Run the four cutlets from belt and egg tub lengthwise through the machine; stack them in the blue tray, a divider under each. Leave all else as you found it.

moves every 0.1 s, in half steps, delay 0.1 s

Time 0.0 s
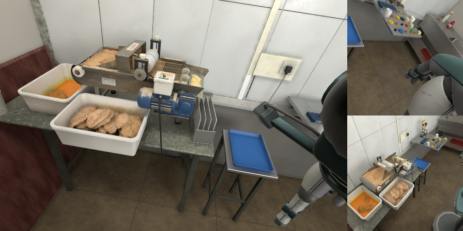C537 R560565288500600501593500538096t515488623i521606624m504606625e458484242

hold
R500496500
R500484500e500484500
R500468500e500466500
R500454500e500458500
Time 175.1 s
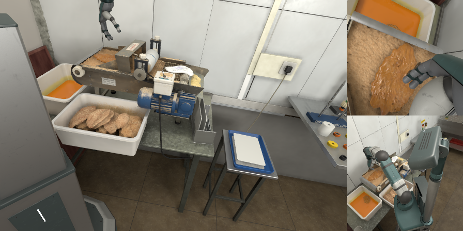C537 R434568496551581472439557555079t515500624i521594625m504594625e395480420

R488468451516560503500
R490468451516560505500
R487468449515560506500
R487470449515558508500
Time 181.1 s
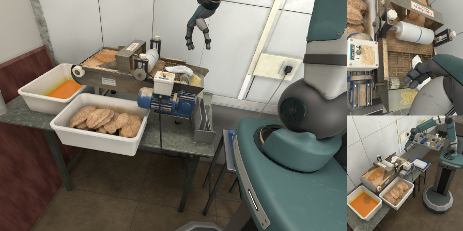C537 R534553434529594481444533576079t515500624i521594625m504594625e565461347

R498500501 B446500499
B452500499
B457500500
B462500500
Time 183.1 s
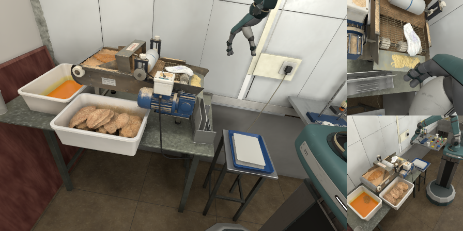C537 R572555437529595486441530575092t515493624i521601625m504600625e605462349

R422546556527472504500
R417550560528472503500
R416550558528474503500
R426544550527478504500
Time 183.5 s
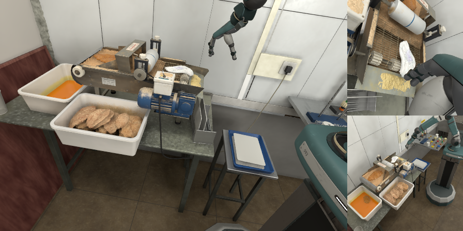C537 R557565450528596508427516566095t515492624i521602625m504602625e598466359

R441534539522482503500
R460522526515488501500
R477514514509494501500
R487506506
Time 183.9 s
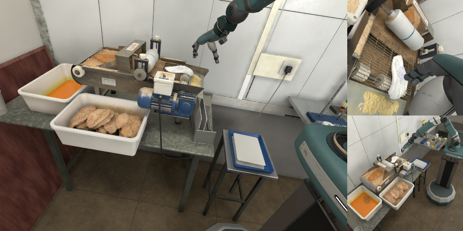C537 R544572459525593526419506558095t515492624i521602625m504602625e591472367

R494502502503498501500
hold
hold
R498506507503500501500t500501500i500499500m500499500
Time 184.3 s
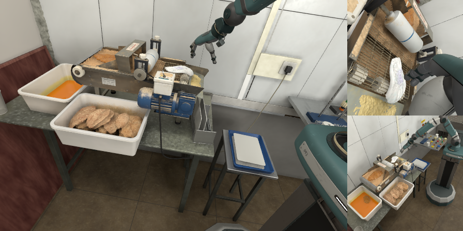C537 R543573461524593528418504557095t515492624i521602625m504602625e591473367

R495514516507498502500
R489528535514498504500
R482540553518496504500
R477554569525496506500
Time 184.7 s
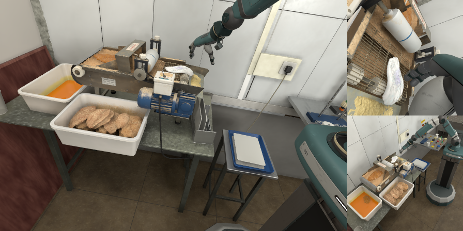C537 R541576465522592533417500556093t515493624i521601625m504601625e589476370

R474564579530496507500
R473566583532496508500
R474564580534496507500
R479562564530496507500
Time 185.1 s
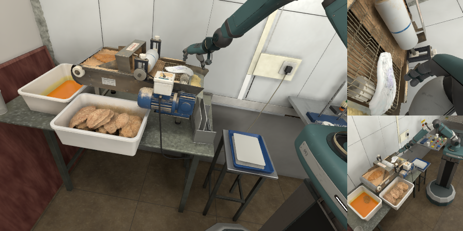C537 R536589482517584551416485552093t515493624i521601625m504601625e584489383

R485558543525498504500
R493548522518498504500
R496538508515500506500
R499530503510500505500
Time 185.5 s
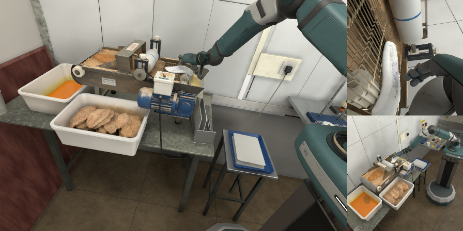C537 R532601492513574566416473547093t515493624i521601625m504601625e580504391

R500526500508500504500
hold
R501508497
Ri501498501
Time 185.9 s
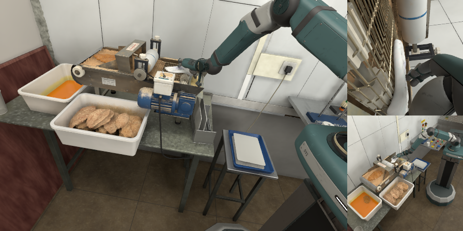C537 R532605493510570570417467545094t515493624i520602625m504601625e579509393

hold
R501504502497500499500i502497501
R499506503497502503500
R499508503494504506500i503497501
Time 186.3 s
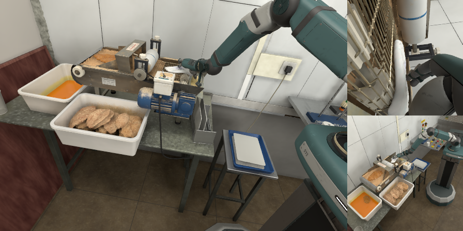C537 R532605493510570570417467545094t515493624i520602625m504601625e579509393

R500510500492504509500
R500512500492504509500i503497501
R501510502496504506500
hold
